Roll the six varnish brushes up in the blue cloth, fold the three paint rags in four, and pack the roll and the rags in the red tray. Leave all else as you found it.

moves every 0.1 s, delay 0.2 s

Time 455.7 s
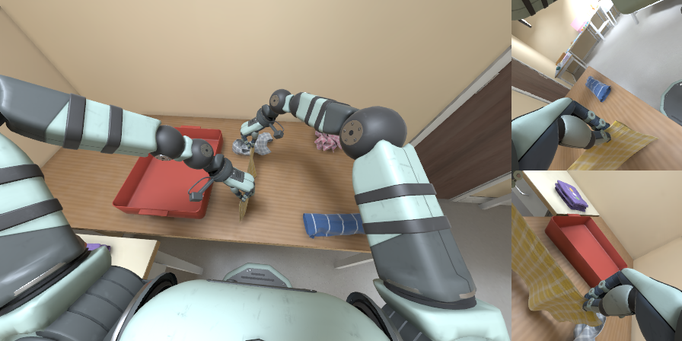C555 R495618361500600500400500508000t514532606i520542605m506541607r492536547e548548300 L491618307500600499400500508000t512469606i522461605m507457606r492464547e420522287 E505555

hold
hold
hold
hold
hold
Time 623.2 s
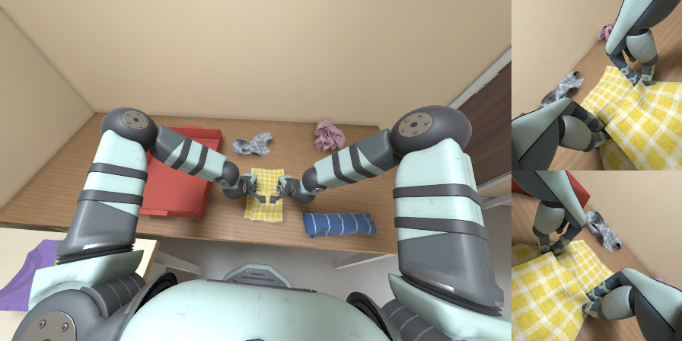C555 R526654331488599500492499600000t513529606i521542605m507542605r492536547e568546298 L498655333512599497476500403000t510469605i517462604m505457604r491464547e439556311 E505555

R500489499 L499489499
R500489499 L500489499
R500489499 L500488499
R500488499 L499488499
R500489499 L499489499
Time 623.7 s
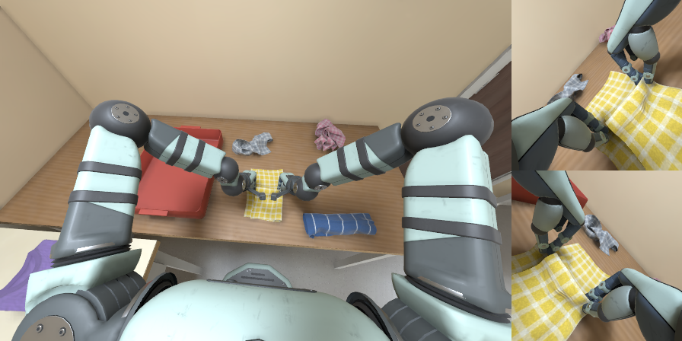C555 R526649331488599499492500600000t513529606i521542605m507542605r492536547e569541296 L497649333511599497476500403000t509469605i517462604m505457605r491464547e438551310 E505555

R500489499 L500489499
R500490499 L500489499
R500490499 L500490499
R500491499 L500492500
L500495499
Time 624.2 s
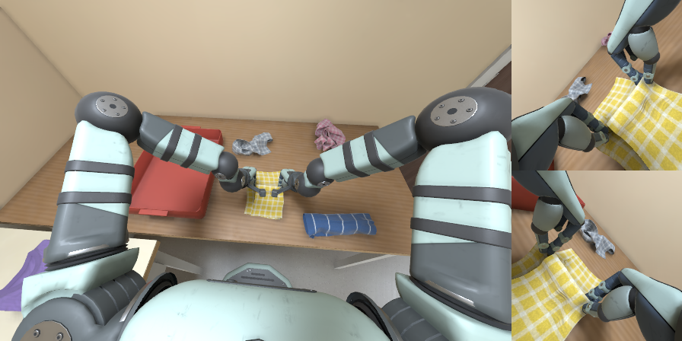C555 R526643331488599499492500600000t513529606i521542605m507542605r492536547e570536293 L497643333511599497476500403000t509469605i517462604m505457605r491464547e437546308 E505555

R500498499
hold
hold
R500492499 L499492499
R500483498500500499500 L499483499
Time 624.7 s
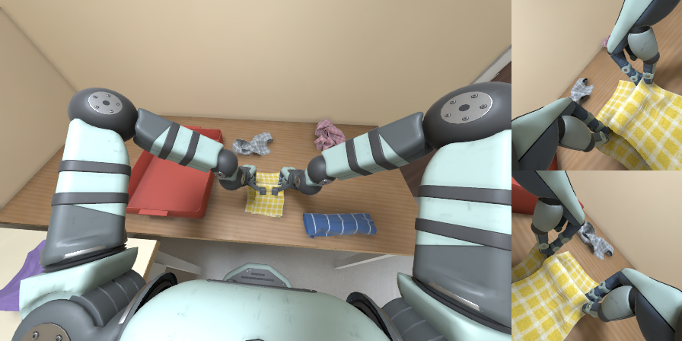C555 R526641331488599499492500600000t513529606i521542605m507542605r492536547e570534292 L497641333511599497476500403000t509469605i517462604m505457605r491464547e437545308 E505555

R500478498 L499478499
R499477498 L499476499500499499500e493489493
R499476499 L500475499
R499475499 L499475499
R499474499 L499473500
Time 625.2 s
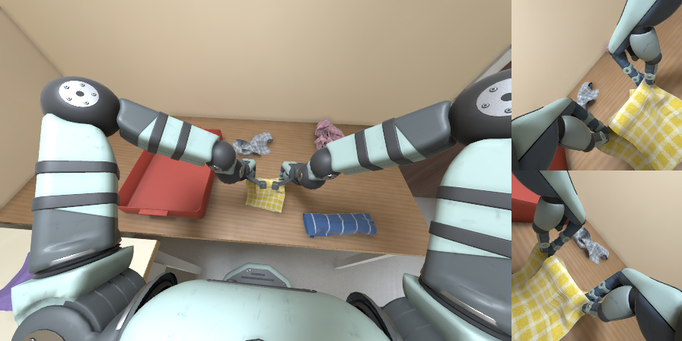C555 R526631331488599499492500600000t513529606i521542605m507542605r492536547e570528288 L497631333512599497477500403000t509469605i517462604m505457605r491464547e435539305 E505555

R499473500 L499472500
R498473500 L498473500
R496473501 L496473501
R495473502500499500500 L495474502
R494475503 L494475503
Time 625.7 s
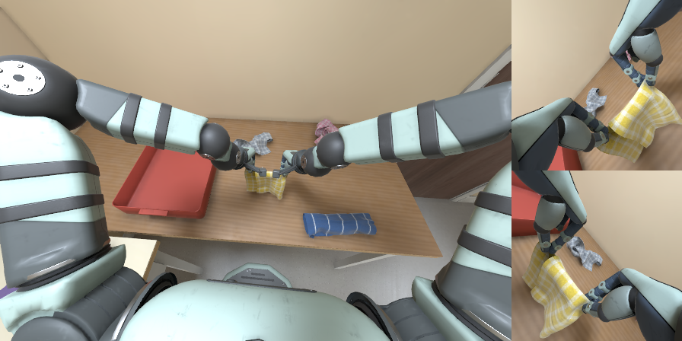C555 R525617331488599499492500600000t513529606i521542605m507542605r492536547e571519279 L496616333512599497477500403000t509469605i517462604m505457605r491464547e431530299 E505555

R493477504 L493476504
R492478505e497495494 L492478505e487496492
R492479505e497496496 L491480505
R493483504e496496496 L493483504
R496490502e496498498 L496489502
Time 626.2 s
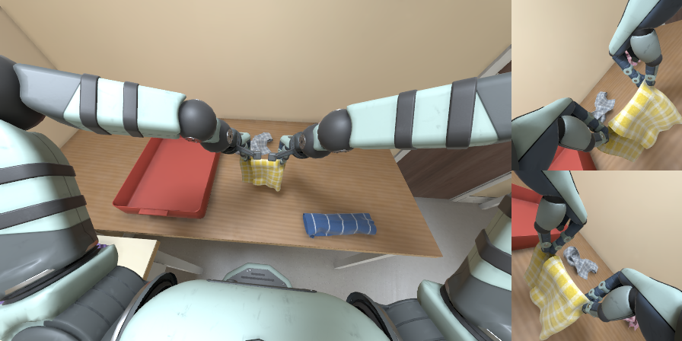C555 R521604334488599499492500600000t513529606i521542605m507542605r492536547e571513273 L493604336512599497477500403000t509469605i517462604m505457605r491464547e425525293 E505555

Re499501501
hold
hold
hold
hold
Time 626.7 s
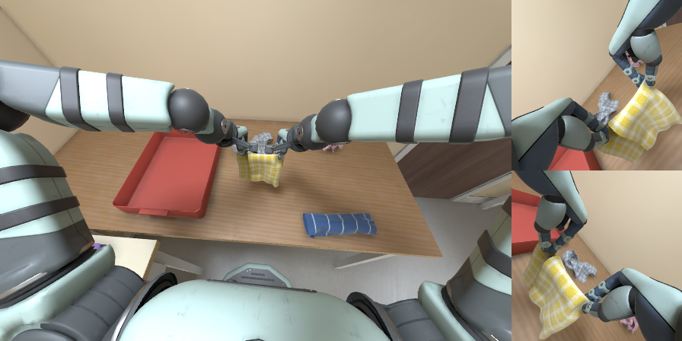C555 R519600335488599499492500600000t513529606i521542605m507542605r492536547e570512272 L491600337512599497477500403000t509469605i517462604m505457605r491464547e422523290 E505555

R500499498
hold
hold
hold
hold
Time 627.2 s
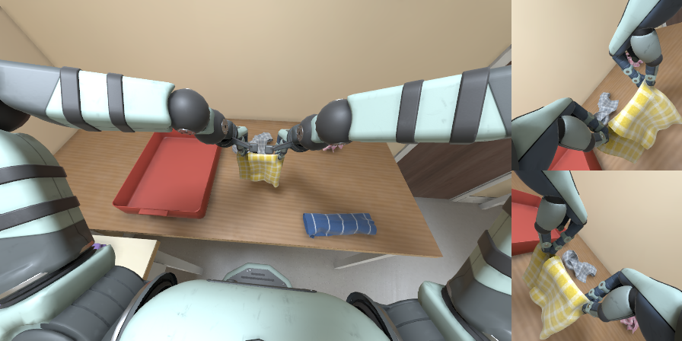C555 R519600335488599499492500600000t513529606i521542605m507542605r492536547e570512271 L491600337512599497477500403000t509469605i517462604m505457605r491464547e422524290 E505555

hold
hold
hold
hold
hold
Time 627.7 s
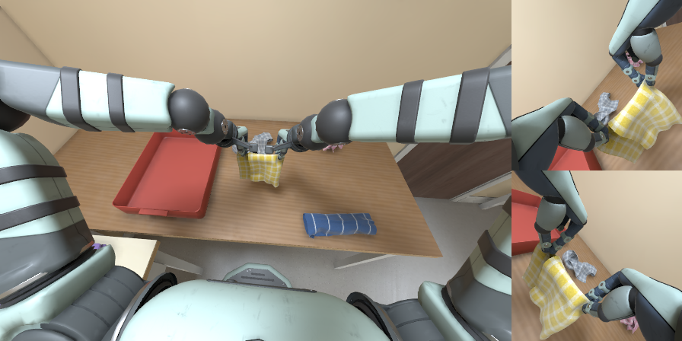C555 R519600335488599499492500600000t513529606i521542605m507542605r492536547e570512271 L491600337512599497477500403000t509469605i517462604m505457605r491464547e422524290 E505555

hold
hold
hold
hold
hold
